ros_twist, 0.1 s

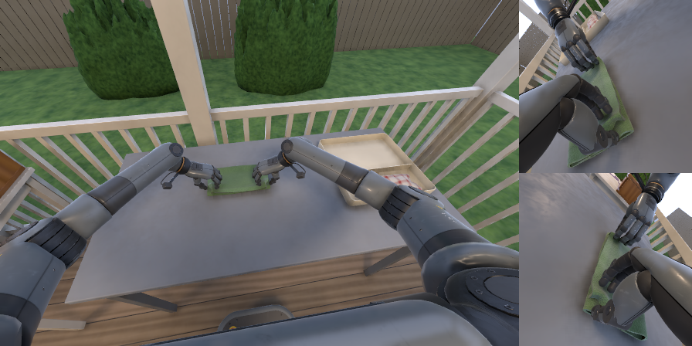R 604 -102 838, 7 9 -99, 11 99 10, 32, tips 17 22 123, 26 70 124, 6 70 125, -15 70 121. L 614 125 839, 7 -9 -99, -4 100 -9, 29, tips 17 -24 123, 26 -70 125, 6 -70 125, -15 -70 121. Base. Head -8 50. Camera 126 -11 1476, 64 -9 -77, -14 -99 0

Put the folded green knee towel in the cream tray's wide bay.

right_twist: {linear: {x: 0.003, y: 0.015, z: 0.026}, angular: {x: 0.20, y: 0.06, z: 0.08}}
right_gripper: {position: 0.048}
right_thumb: {thumb_x: 0.006, thumb_y: -0.060, thumb_z: 0.000}
right_index: {index_x: 0.002, index_y: 0.052, index_z: -0.003}
right_middle: {middle_x: 0.000, middle_y: 0.059, middle_z: -0.002}
right_ring: {ring_x: -0.002, ring_y: 0.053, ring_z: 0.000}
left_twist: {linear: {x: 0.004, y: -0.004, z: 0.024}, angular: {x: -0.22, y: 0.11, z: -0.07}}
left_gripper: {position: 0.043}
left_thumb: {thumb_x: 0.000, thumb_y: 0.050, thumb_z: 0.000}
left_index: {index_x: 0.012, index_y: -0.057, index_z: -0.001}
left_middle: {middle_x: 0.000, middle_y: -0.057, middle_z: 0.001}
left_ring: {ring_x: -0.012, ring_y: -0.058, ring_z: 0.000}
cmd_vel: {linear: {x: 0.000, y: 0.000}, angular: {z: 0.00}}
head: {pan: 0.00, tilt: 0.00}
